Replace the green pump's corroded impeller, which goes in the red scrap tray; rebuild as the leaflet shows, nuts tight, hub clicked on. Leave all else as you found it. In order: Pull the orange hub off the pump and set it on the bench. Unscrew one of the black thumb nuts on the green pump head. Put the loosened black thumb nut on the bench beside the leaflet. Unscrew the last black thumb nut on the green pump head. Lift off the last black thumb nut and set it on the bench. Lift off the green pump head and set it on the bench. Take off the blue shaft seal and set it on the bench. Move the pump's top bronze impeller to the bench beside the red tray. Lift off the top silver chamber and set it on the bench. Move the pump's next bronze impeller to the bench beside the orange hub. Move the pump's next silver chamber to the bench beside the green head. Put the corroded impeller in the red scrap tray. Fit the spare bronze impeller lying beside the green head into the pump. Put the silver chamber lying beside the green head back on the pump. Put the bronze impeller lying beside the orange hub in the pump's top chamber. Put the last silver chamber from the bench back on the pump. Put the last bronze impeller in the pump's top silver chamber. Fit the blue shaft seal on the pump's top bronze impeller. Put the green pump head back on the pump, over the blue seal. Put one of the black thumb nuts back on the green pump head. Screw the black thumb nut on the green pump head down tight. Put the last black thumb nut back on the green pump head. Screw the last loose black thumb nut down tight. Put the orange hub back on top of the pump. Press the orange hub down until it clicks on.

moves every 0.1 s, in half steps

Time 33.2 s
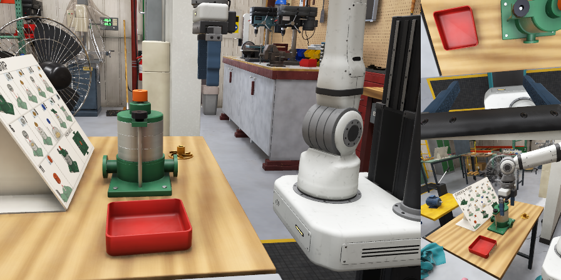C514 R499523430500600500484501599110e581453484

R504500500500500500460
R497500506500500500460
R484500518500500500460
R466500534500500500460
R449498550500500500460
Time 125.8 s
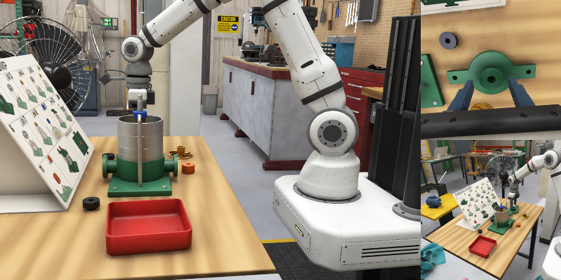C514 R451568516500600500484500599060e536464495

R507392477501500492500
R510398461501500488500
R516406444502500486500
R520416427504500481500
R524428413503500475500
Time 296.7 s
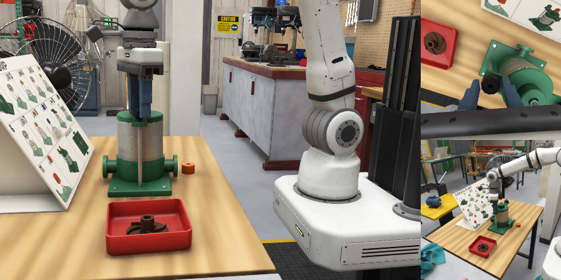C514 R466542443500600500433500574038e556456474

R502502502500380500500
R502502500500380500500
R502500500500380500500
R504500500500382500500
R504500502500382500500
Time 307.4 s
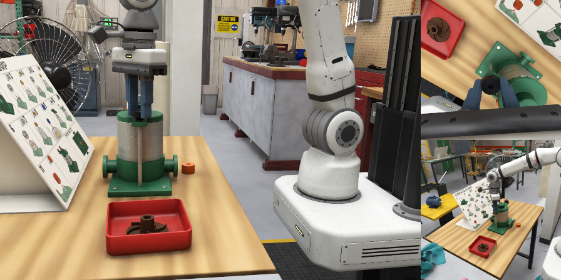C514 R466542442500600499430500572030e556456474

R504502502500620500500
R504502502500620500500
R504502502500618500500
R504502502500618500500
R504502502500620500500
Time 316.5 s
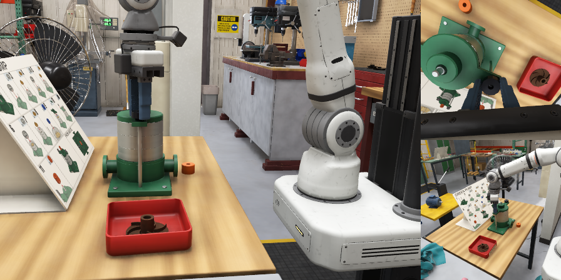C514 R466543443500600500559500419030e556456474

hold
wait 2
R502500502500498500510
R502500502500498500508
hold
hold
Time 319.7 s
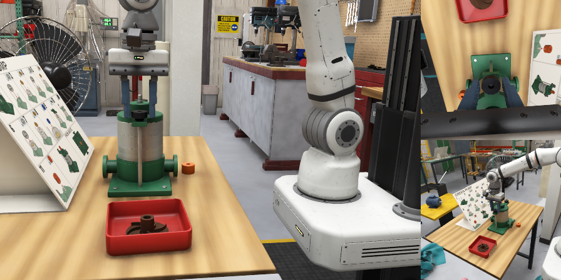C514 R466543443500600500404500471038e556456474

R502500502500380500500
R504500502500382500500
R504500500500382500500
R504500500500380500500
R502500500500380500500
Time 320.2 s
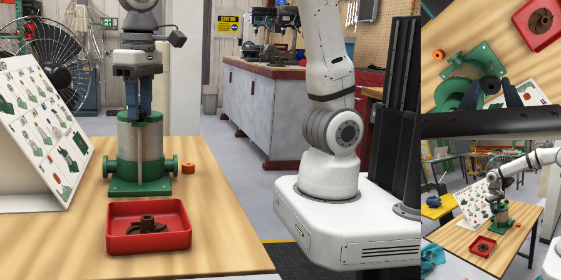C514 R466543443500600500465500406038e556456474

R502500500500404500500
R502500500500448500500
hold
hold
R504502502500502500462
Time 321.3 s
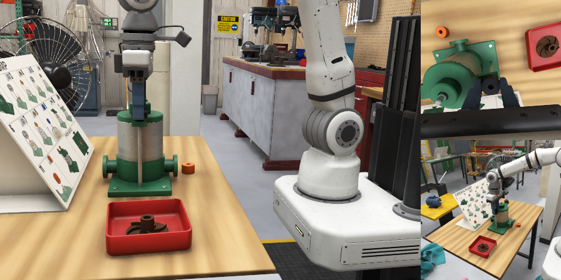C514 R466543443501600500508500400030e555456474

R502500502500564502500
R502500502500596502500
R502500502500610502500
R502500502500612500500
R502500502500612500500
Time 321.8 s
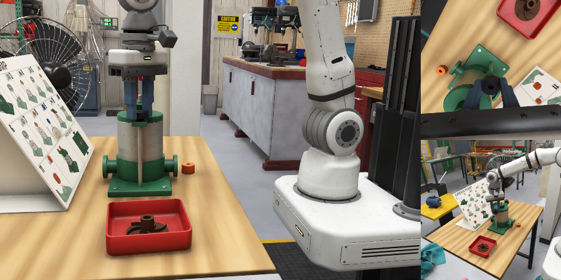C514 R466543442501600500431500427030e555456474

R502500502500612502500
R502500502500612502500
R502500502500612502500
R502500502500612502500
R502500502500612502500
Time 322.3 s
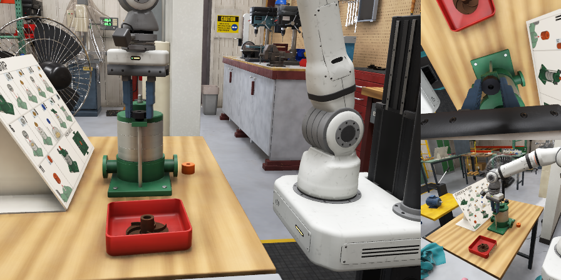C514 R466543442500600500400500505030e556456474

R502500502500612502500
R502500502500612502500
R504500502500610502500
R504500502500610502500
R504500502500610502500
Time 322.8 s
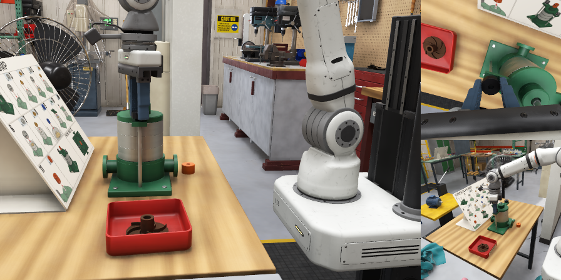C514 R466543442500600500455500589030e556456474

R504500502500612500500
R504500502500612500500
R504500502500612500500
R504500502500612500500
R504500502500606500500
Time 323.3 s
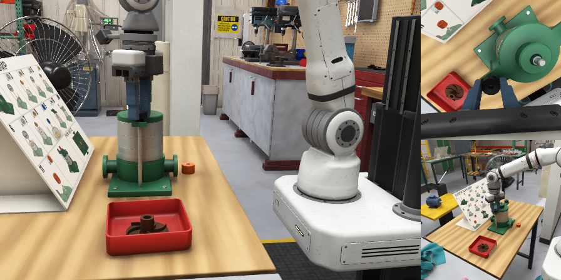C514 R466543443500600500538500592030e556456474

R504500502500594500500
R504500502500582500500
R504500502500572500500
R504500502500562500500
R504500502500552500500
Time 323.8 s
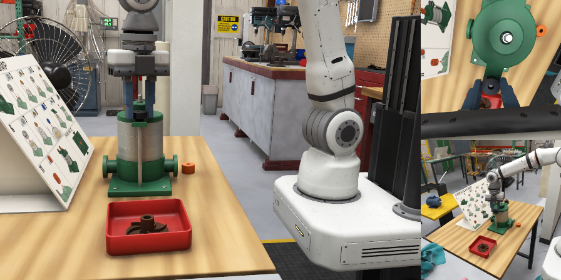C514 R466543443500600500589500545030e556456474

R504500502500538500500
R504500502500522500500
hold
hold
R504500502500504500514
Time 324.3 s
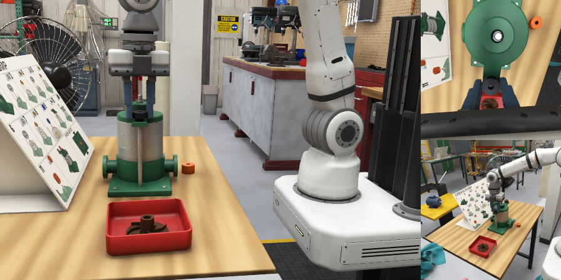C514 R466543443500600500594500535030e556456474

hold
hold
R502500500
R502496500
R502480500
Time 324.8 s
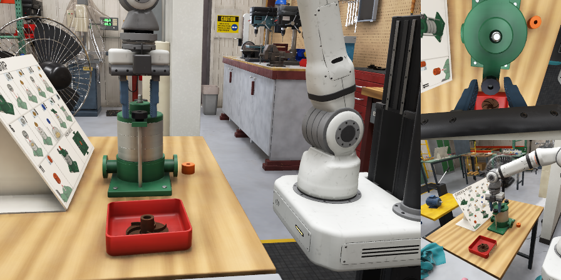C514 R466542443500600500594500533044e556456474

R502460500
R504446504500496500500
R509444509500490500500
R516466518500478500500
R521488528500470500500
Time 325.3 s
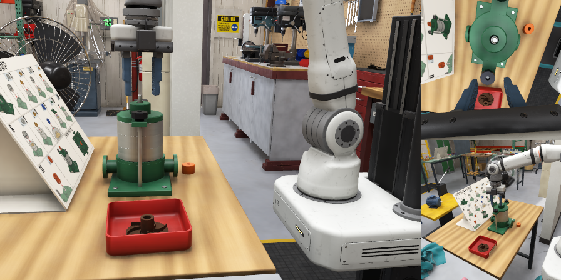C514 R468532445500600500590500543044e560455476

R524506533500464500500
R524510535500462500500
R526510535500460500500
R526510535502460500500
R526508535502460500500
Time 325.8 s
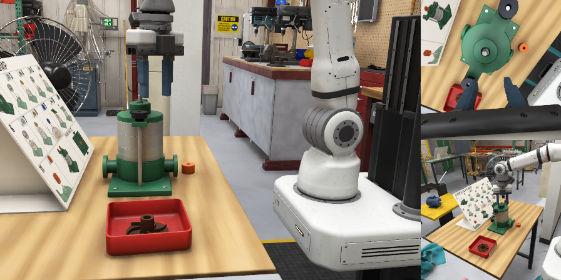C514 R472534453500600500574500568044e566454479

R526510535500460500500
R526510535500460500500
R526510535500460500500
R526510535500460500500
R526508537500460500500
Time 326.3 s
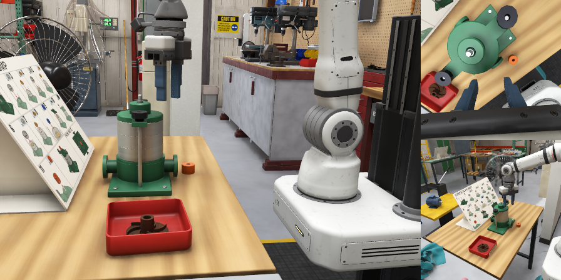C514 R479536463500600500543500590044e573453481

R526508537500460500500
R526510535502462500500
R526516535502462500500
R524524535500460500500
R526542535500460500500
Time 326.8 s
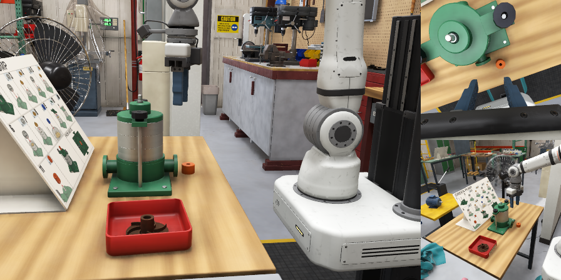C514 R484540472500600500510500600044e578453482

R524562535500462500500
R522588530500466500500
R519606524500472500500
R514614516500480500500
R509608511
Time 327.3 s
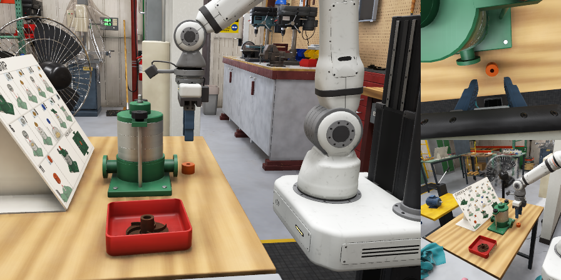C514 R488564478500600499485501599044e573453482

R507588505500496500500
R504564502
R504532502500498502500
R502512502
hold
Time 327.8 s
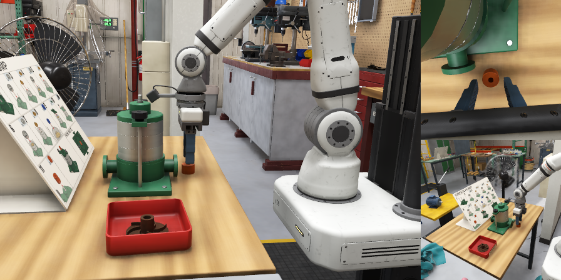C514 R489575478500600500484500599044e564454482

hold
R502514500
R502528500
R502536500
R500530500
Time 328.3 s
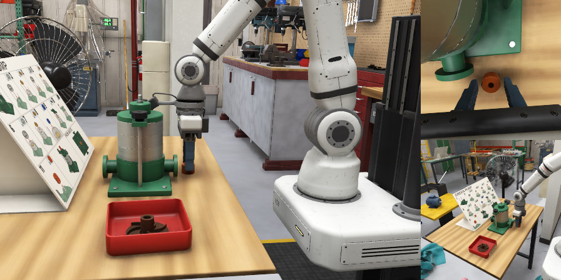C514 R489580478500600500484500599044e561455482

R502518500
hold
R504502502
R504500502500500500460
R502500502500500500460
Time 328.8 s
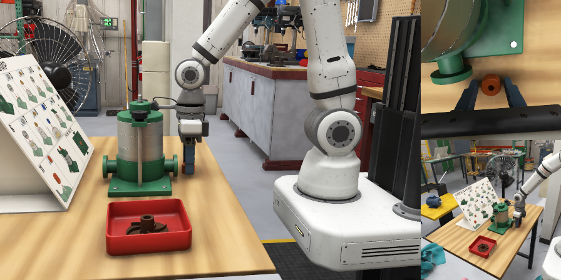C514 R489582478500600500484500599044e559455482

R502500500500500500460
R502502500
R502502500500500500466
hold
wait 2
R502482500
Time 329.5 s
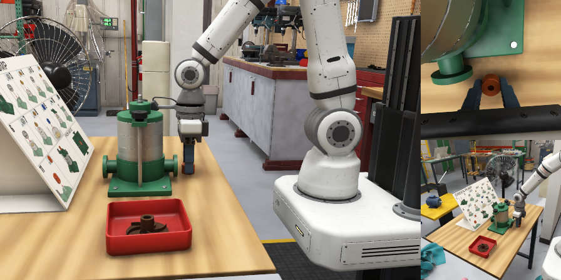C514 R489582478500600500484500599031e559455482

R502458500
R502426502
R502406502
R500396498
R495394495
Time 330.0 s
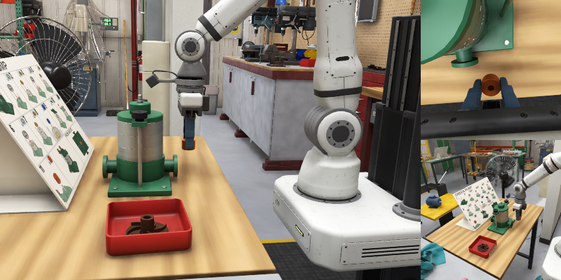C514 R488564478500600500484500599031e572453482

R485396490
R474398485
R461404476
R448412468
R435424459
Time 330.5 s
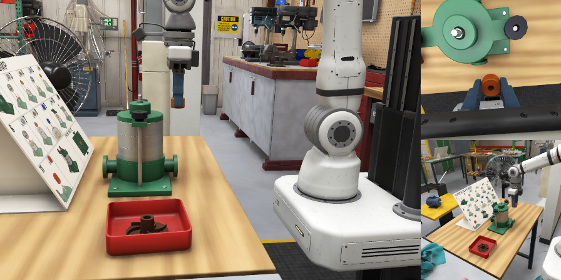C514 R480539473500600500484500599031e575453482

R426436452
R428452454
R437468459
R457492473
R476512483
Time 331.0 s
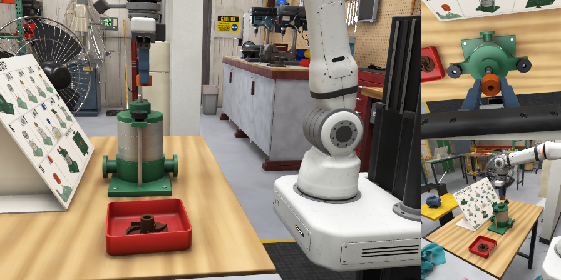C514 R464528462500600500484500599031e561455479

hold
R500506500
hold
hold
hold
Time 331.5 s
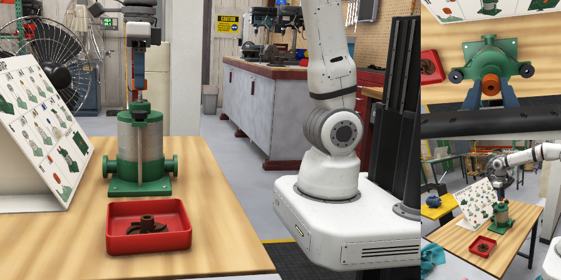C514 R462530462500600500484500599031e559455479

R504510500
R504520500
R504526500
R502526502
R502524502
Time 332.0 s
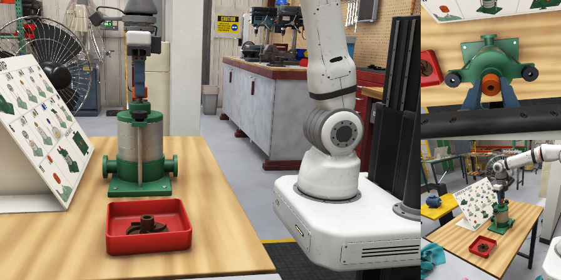C514 R463534462500600500484500599031e558455479

R502526500
R504524500
R504532500
hold
hold
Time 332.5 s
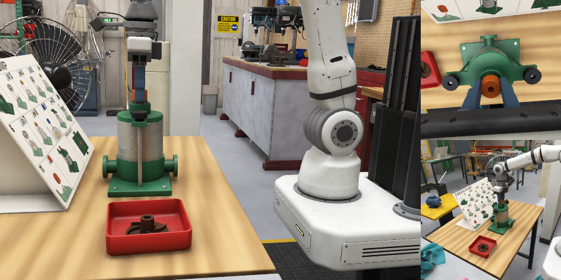C514 R463537462499600500484500599031e558455479

R502522500
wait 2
R502516500
R502508500
R502502500
R502496500
R502494500
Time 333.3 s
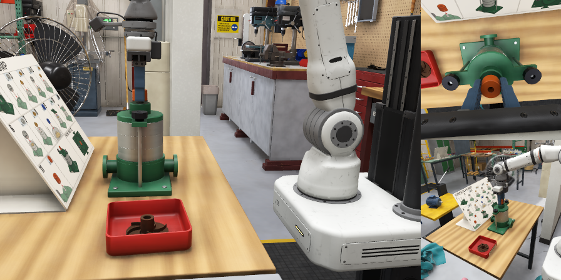C514 R463537462500600500484500599031e558455479

hold
hold
hold
R502494500
R502490500
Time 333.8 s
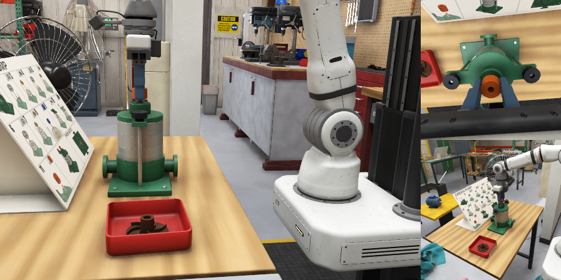C514 R463536462500600500484500599031e558455479

R502498500
R502512502500500500515
R502514502
hold
R504502500
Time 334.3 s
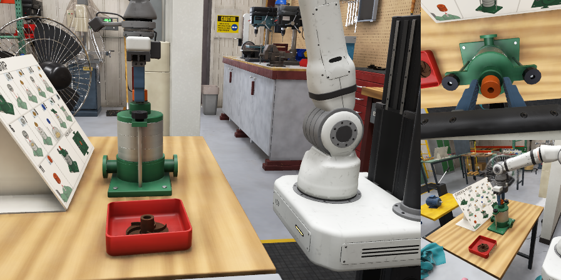C514 R462537462500600500484500599042e558455479

hold
hold
R502496502
R502484502
R502468500
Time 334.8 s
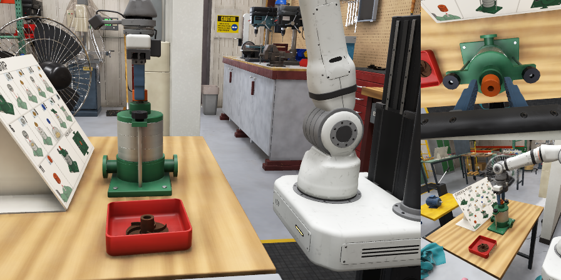C514 R462535462500600500484500599046e558455479

R504460500
R504462500
R504476502
hold
hold
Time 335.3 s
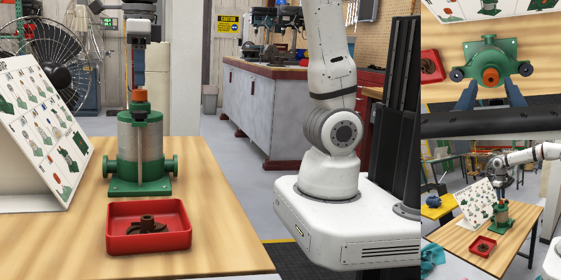C514 R463528462500600500484500599046e559455479

R504502500500500500462
hold
hold
R502500502
hold
hold
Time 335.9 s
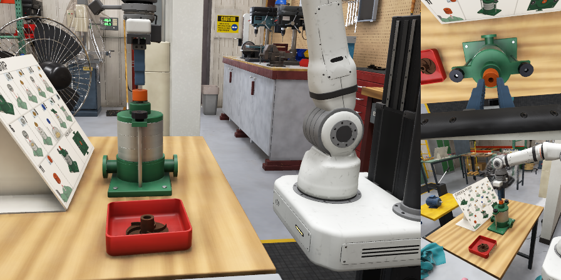C514 R463528462500600500484500599020e559455479

hold
hold
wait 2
R504512500
R504524500
R502528500
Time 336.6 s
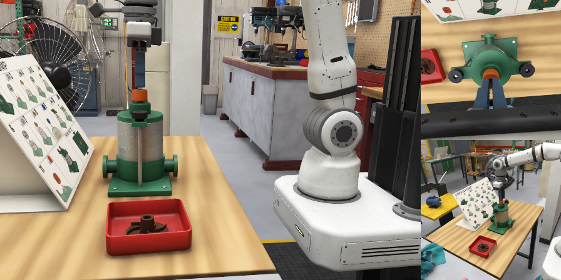C514 R463531462500600500484500599005e559455479

R502526500
R502528502
R502536502
R502538502
hold
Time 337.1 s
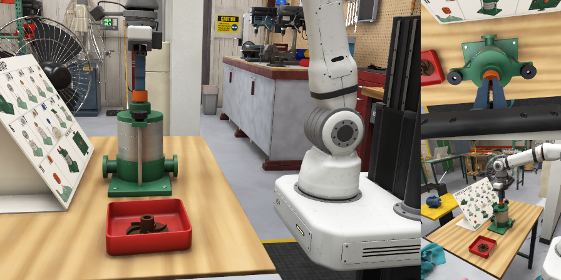C514 R463532462499600499484500599005e559455479

hold
R502524500
R502512500
R502498502
R502488502500500500540
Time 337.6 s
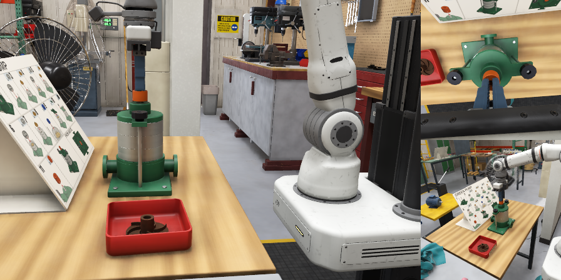C514 R463531462501600500484500599005e559455479

R502486500500500502540
hold
R502498500
hold
hold
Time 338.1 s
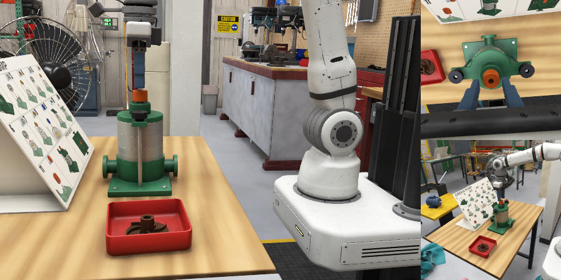C514 R463530462500600500484500599038e559455479

hold
hold
R504502502
R504514500
R502524500
R502532500
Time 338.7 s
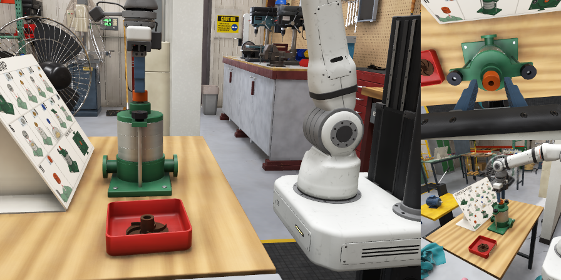C514 R463533462500600500484500599045e559455479

R504530502
R504520502
hold
hold
R504500500500500500460
R504500500500500500460
